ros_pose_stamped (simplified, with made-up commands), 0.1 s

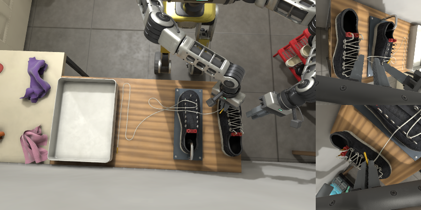R 534 129 1050, 31 17 -94, -57 -76 -32, 3. L 567 223 1087, 29 -50 -82, -17 -87 47, 20. Base. Camera 687 -129 1866, -18 -2 -98, -5 100 -1
right_pose: {position: {x: 0.5339, y: 0.1285, z: 1.0504}, orientation: {x: -0.930, y: 0.322, z: -0.122, w: 0.131}}
right_gripper: {position: 0.0031}
left_pose: {position: {x: 0.5669, y: 0.2233, z: 1.0867}, orientation: {x: 0.952, y: -0.043, z: 0.166, w: 0.254}}
left_gripper: {position: 0.0201}
base: {forward: 0.0000, left: 0.0000, turn_left: 0.000}

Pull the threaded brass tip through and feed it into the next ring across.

right_pose: {position: {x: 0.5387, y: 0.1072, z: 1.0242}, orientation: {x: -0.860, y: 0.483, z: -0.121, w: 0.107}}
right_gripper: {position: 0.0000}
left_pose: {position: {x: 0.5668, y: 0.2229, z: 1.0866}, orientation: {x: 0.952, y: -0.043, z: 0.165, w: 0.254}}
